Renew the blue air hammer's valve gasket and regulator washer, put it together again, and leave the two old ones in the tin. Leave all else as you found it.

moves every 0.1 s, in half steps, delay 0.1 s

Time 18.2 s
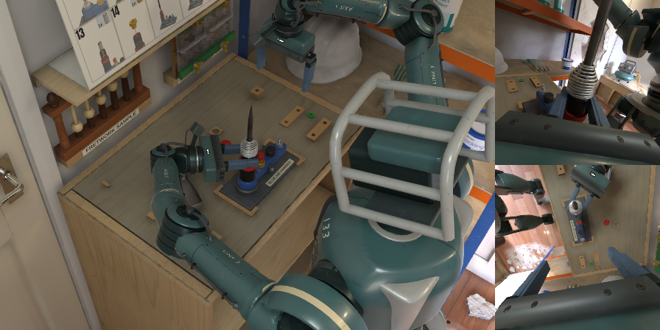C550 R528720504500600500420500560110e597690515 L514768488598508520520500402034e478736410

Le496520491
Le496522491
R500502500 L499500502500498500500e495522489
L499500504500484500500e469510461
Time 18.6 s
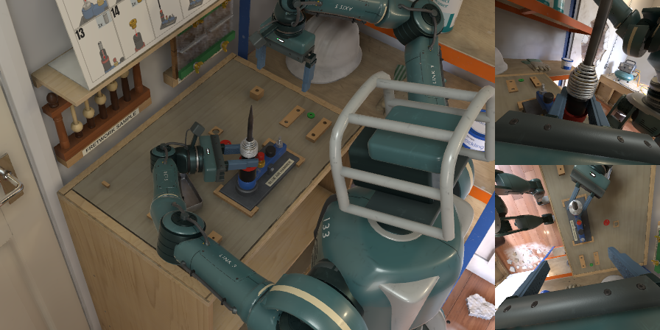C550 R528720504500600500420500560110e597690515 L514768488598509520520500402034e477739408

L500500508500464500500
L499500513500446500500
L497500513500434500500
L493500514500430500500
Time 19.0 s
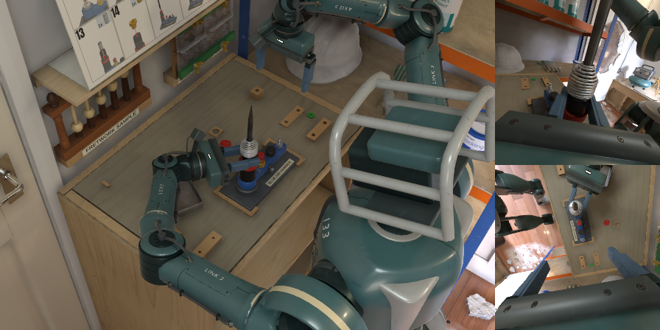C550 R528720504500600500420500560110e597690515 L514768489591508540540500408034e468740396

L493498514500426500500
L491498513500422500500
L488498511500420500500
L488498509498422501500
